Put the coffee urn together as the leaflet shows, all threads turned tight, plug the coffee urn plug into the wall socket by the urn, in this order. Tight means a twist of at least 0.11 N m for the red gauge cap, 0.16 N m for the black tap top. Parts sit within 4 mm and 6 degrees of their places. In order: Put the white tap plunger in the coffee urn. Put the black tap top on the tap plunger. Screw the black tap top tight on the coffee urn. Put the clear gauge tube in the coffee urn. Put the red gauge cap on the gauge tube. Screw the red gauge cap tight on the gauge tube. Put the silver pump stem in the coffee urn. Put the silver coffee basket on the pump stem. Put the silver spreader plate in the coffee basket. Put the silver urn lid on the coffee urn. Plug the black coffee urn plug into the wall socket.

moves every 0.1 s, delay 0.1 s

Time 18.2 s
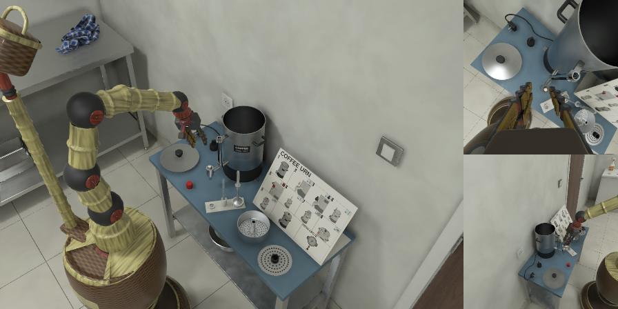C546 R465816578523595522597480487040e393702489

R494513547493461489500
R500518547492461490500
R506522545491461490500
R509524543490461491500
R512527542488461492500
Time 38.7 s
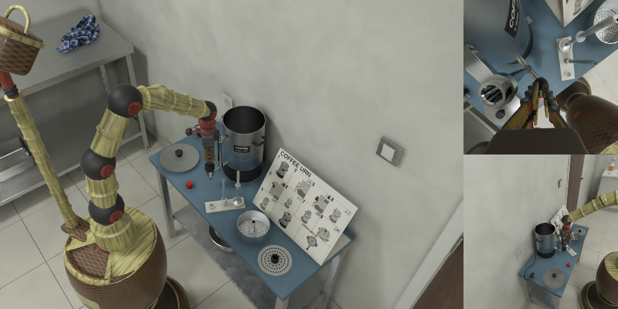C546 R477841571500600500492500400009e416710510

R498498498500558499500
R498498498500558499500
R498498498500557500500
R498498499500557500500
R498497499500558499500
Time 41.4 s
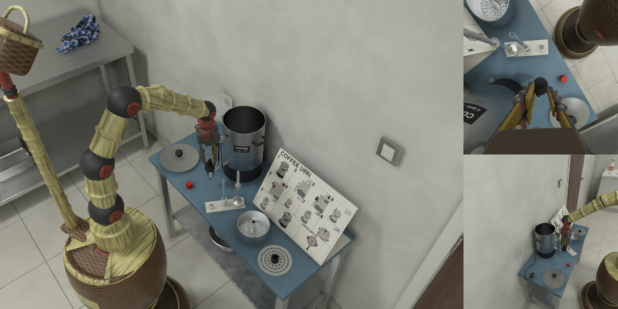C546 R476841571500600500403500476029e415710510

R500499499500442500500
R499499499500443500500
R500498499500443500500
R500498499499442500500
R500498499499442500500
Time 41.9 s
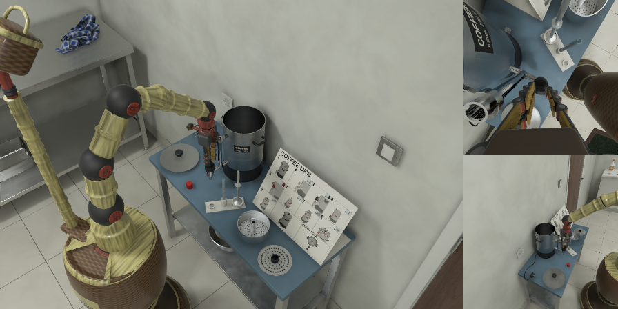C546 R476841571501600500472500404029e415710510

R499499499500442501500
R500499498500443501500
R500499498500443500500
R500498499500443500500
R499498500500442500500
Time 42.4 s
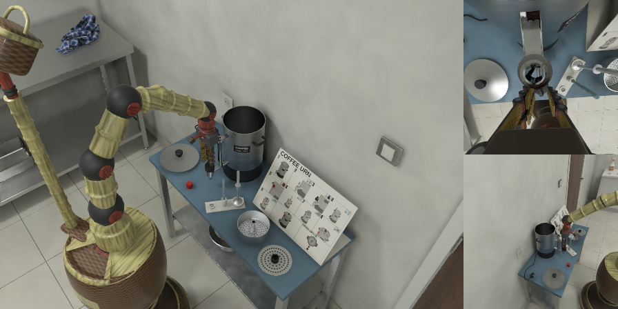C546 R476841571500600500569500428029e415710510

R500498500500442500500
R500499499500442500500
R500499499500443500500
R499499499500443500500
R499498499500442500500
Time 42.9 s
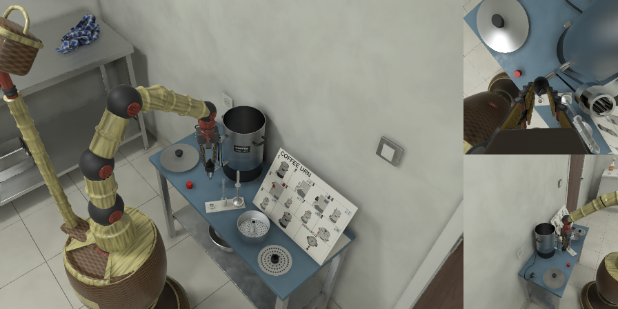C546 R476841571500600500597500523029e415711510

R499498499500442500500
R500498499500443500500
R500499499500443500500
R500499499500442500500
R500499499500442500493
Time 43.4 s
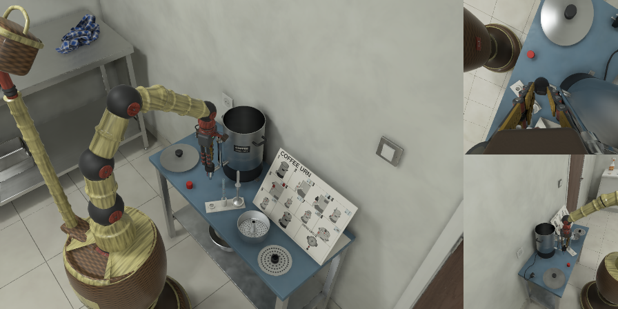C546 R476841571500600500529500596029e415711510

R500498499500442500500
R499498499500446500500
R499498499500466500500
R499499499500487500500
R500499499
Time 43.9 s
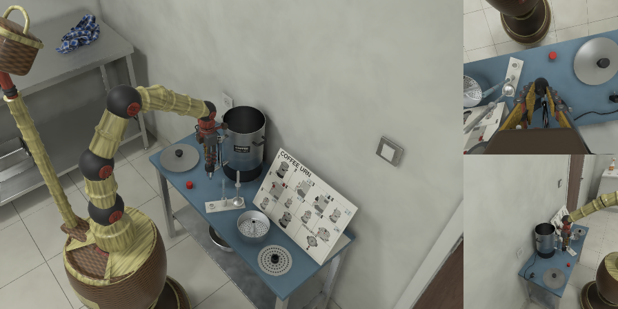C546 R476841571500600500449500586024e415711510

R500499499500500500478
R500498499
hold
hold
hold
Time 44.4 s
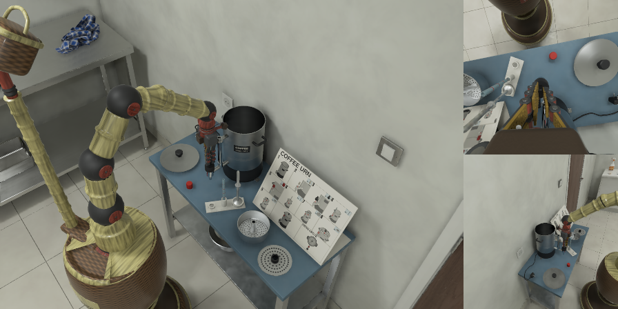C546 R476841571500600500448500586010e415711510

hold
hold
hold
hold
hold
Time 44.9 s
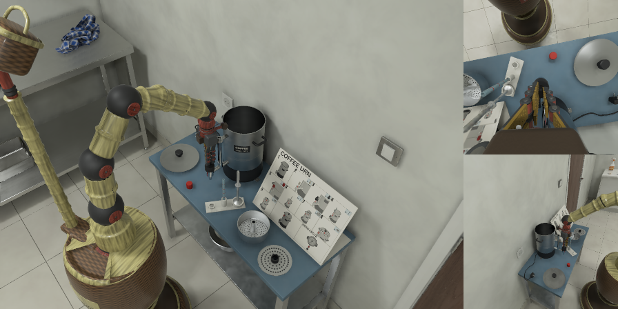C546 R476841571500600500448500586009e415711510

R500498499500523499500
R500498499500547499500
R500498499501557499500
R500498498501557499500
R500498498500558499500
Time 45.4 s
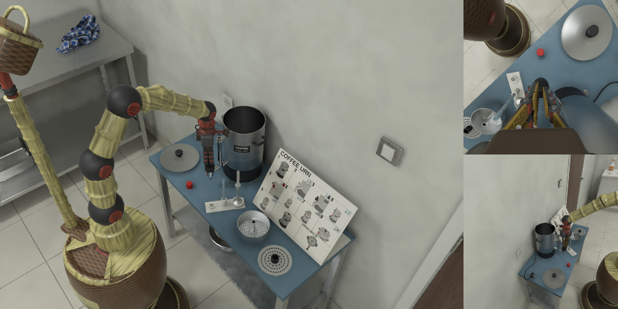C546 R476841571500600500509500600009e415711510

R500498498500558499500
R500498498500558499500
R500498497500558500500
R500498497500558500500
R500498497500557500500
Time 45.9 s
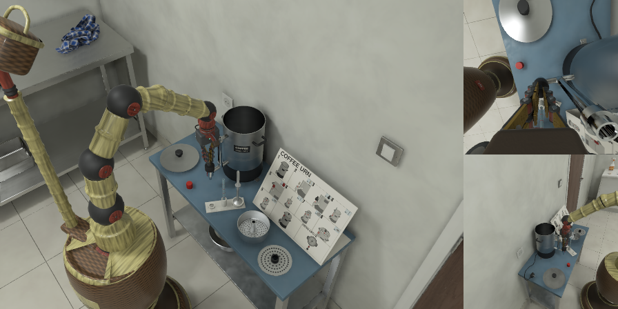C546 R476841572500600500591500542009e415711510

R499498496500557500500
R499498496500558500500
R499498496500558500500
R498498496500558500500
R498498496500558500500
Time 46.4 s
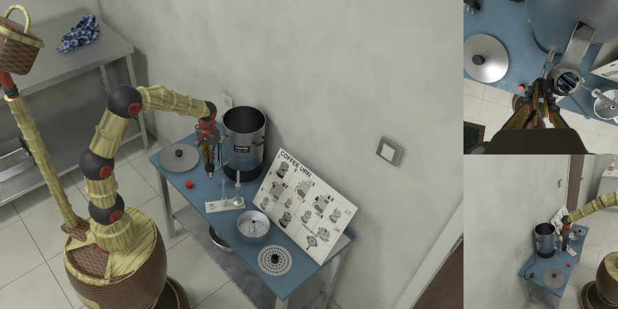C546 R477841572500600500582500443009e415711510

R498498497500558500500
R497498497500557500500
R497498497500557500500
R497498497500558500500
R497498498500558500500
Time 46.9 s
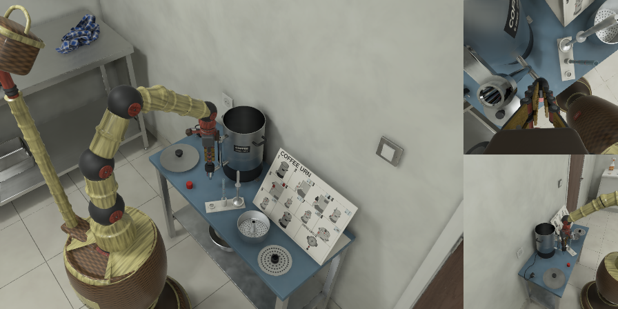C546 R477841571500600500492500400009e415711510

R497498498500558500500
R497498498500558500500
R497498499500557500500
R497498499500557500500
R498498499500558500500
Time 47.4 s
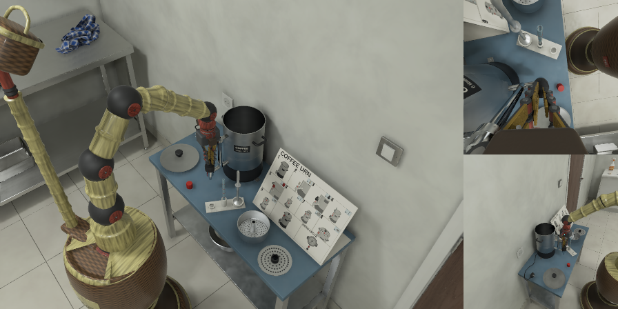C546 R477841571500600500410500457009e415711510

R498498500500558500500
R498498500500558499500
R499497500500554499500
R499497500500534500500
R499497499500513500500
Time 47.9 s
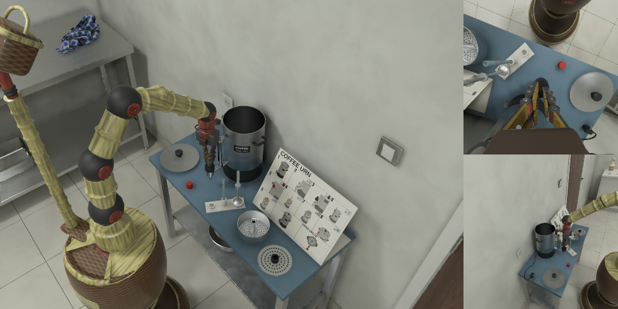C546 R476841571500600500415500552009e415711510

hold
hold
R499497499500500500520
hold
hold
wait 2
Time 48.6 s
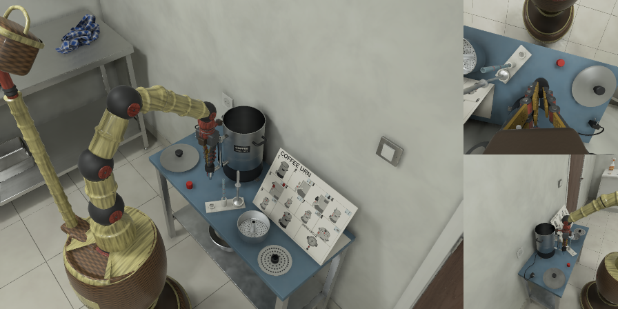C546 R476841571500600500417500556010e415711510

hold
hold
hold
R500499500500496500500
R500499499500479500500
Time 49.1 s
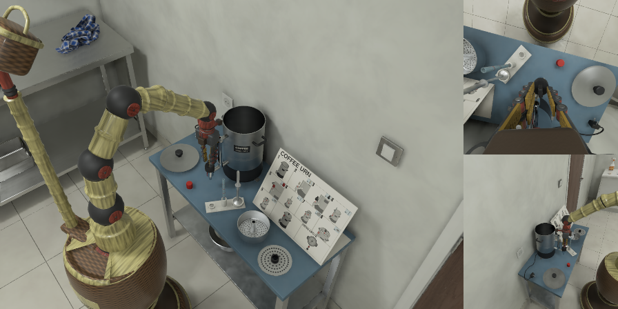C546 R476841571500600500417500556029e415711510

R500499499500459500500
R500499499500449500500
R500498499500447500500
R500498499500447500500
R499498499500447500500
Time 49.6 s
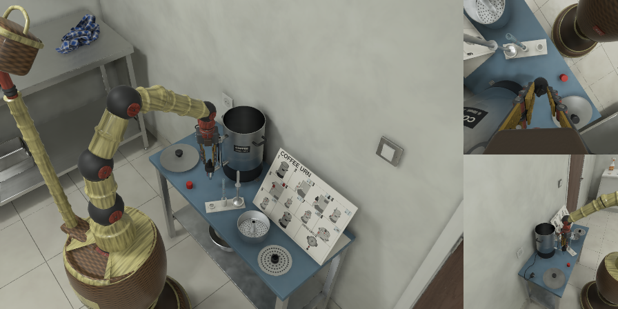C546 R476841571500600500402500482029e415711510

R499499499500447500500
R500499499500446500500
R500498499500446500500
R500498499499447500500
R499498499499447500500
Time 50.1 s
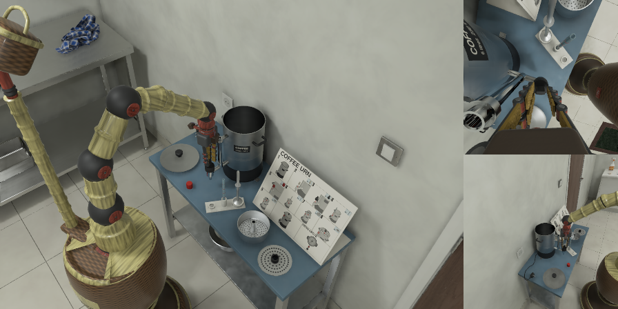C546 R476841571501600500459500409029e415711510

R500499499500447501493
R500499499500447501500
R500499499500450500500
R499498499500468500500
R500498499500488500500
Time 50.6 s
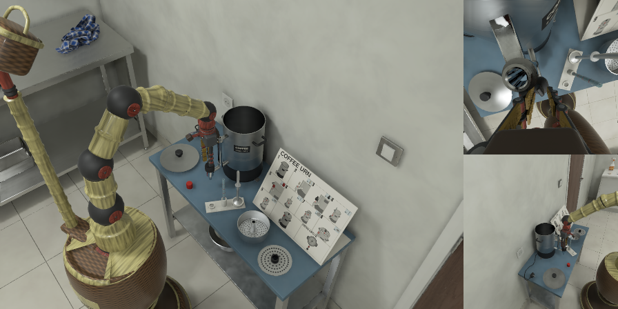C546 R476841571500600500548500412028e415711510

R500498499
R500499499500500500478
hold
hold
hold
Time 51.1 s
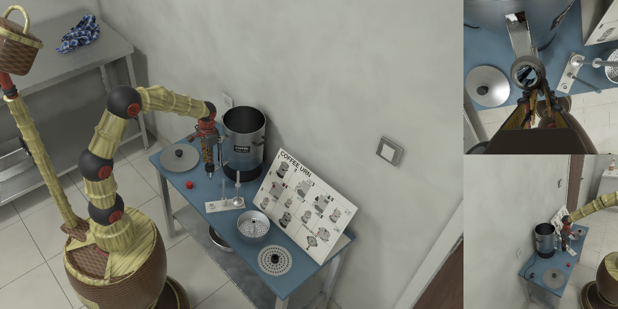C546 R476841571500600500552500414013e415711510

hold
hold
hold
hold
hold
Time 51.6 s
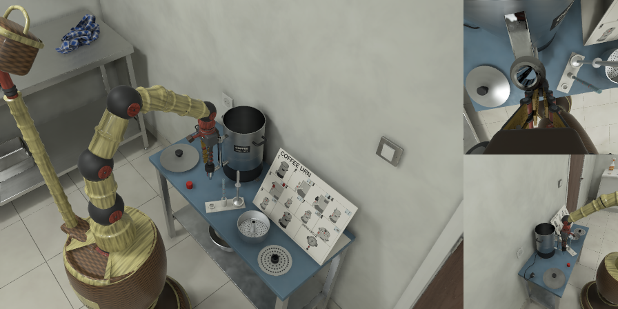C546 R476841571500600500552500414009e415711510

hold
R500498499500514500500
R500498499500529500500
R500498498500535499500
R500498498500535499500
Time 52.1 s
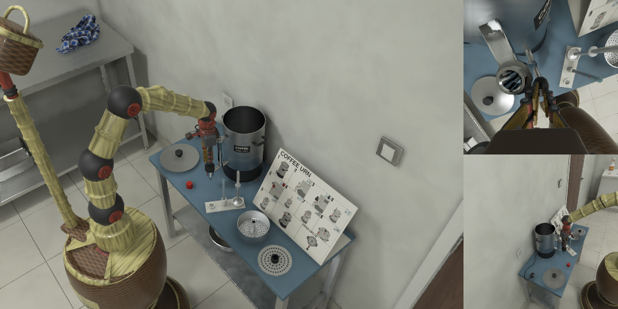C546 R476841571500600500527500404009e415711510

R500498498500533500500
R500498498500529499500
R500498498500521499500
R500498498500513500500
R500498498500506500500
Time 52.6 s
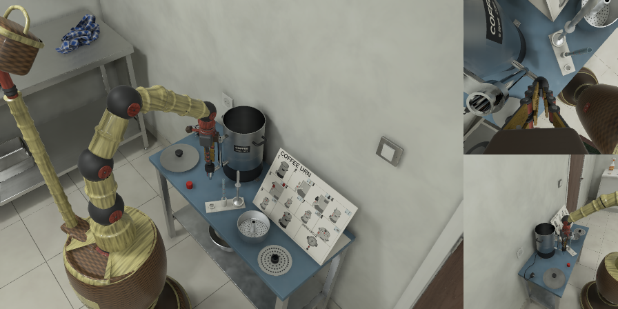C546 R476841571500600500479500402009e415711510

hold
hold
R500498498500509500500
R500498498500517500500
R500498498500516500500
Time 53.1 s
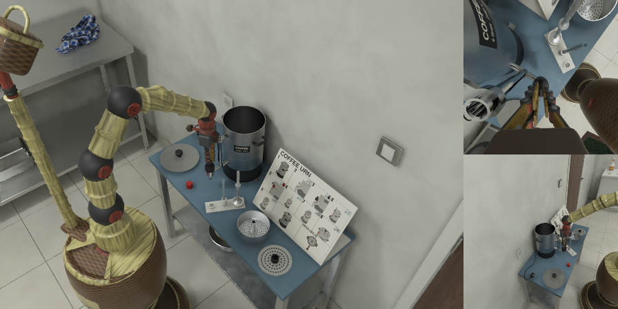C546 R476841571500600500467500405009e415711510

R500498498500510499500
hold
R500498497500501500500
hold
hold
R500498498500508500500
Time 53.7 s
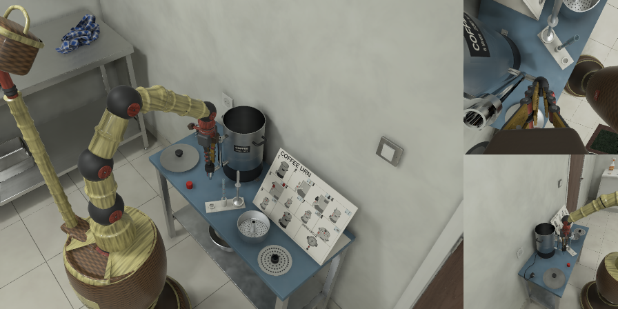C546 R476841571500600500456500410009e415711510

R500498498500516500500
R500498497500516500500
R499498497500510500500
R499498497500505500500
hold
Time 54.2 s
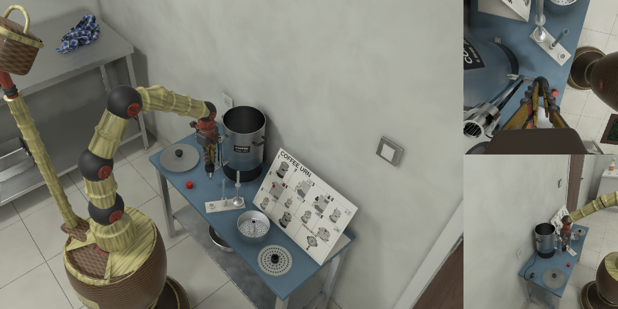C546 R476841572500600500439500421009e415711510

hold
R499498497500508500500
R500498497500516500500
R499497497500515500500
R499497497500510500500
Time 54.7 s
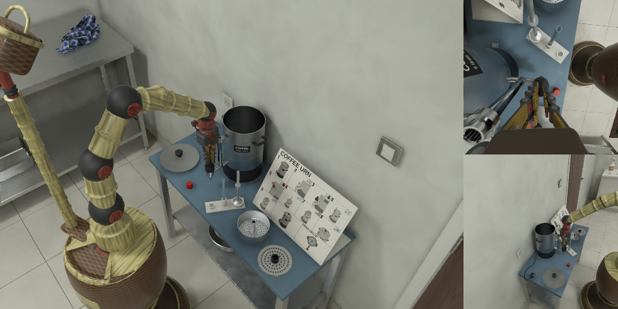C546 R476841572500600500429500429009e415711510

hold
hold
hold
R499497497500509500500
R499497497500517500500
